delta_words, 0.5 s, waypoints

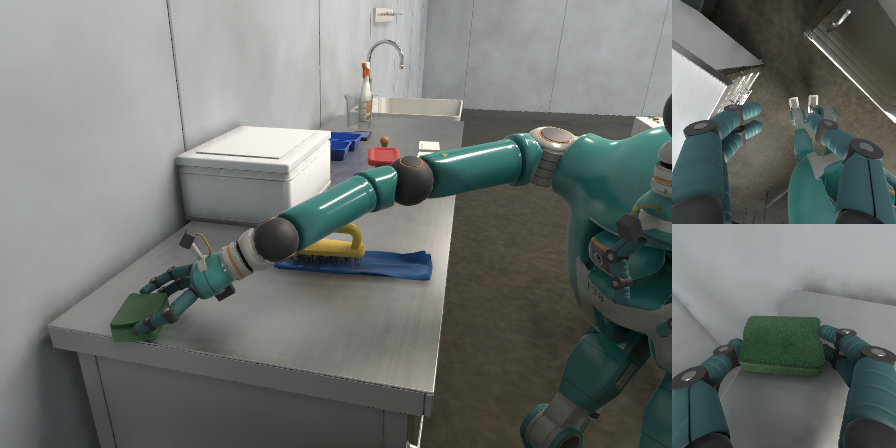R -302 434 678, -88 44 -17, -18 2 98, 82, tips 0 -53 145, 12 45 147, -12 45 146. L 376 325 509, -1 100 -1, -35 0 94, 50, tips 0 34 145, 12 -33 147, -12 -32 146. Camera 462, 0 39 92, 100 0 0

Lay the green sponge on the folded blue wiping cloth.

R right 16 up 40 away 6 close 18t500505500i500496500m500494500 L right 0 open 1t500500500i500500500m500500500
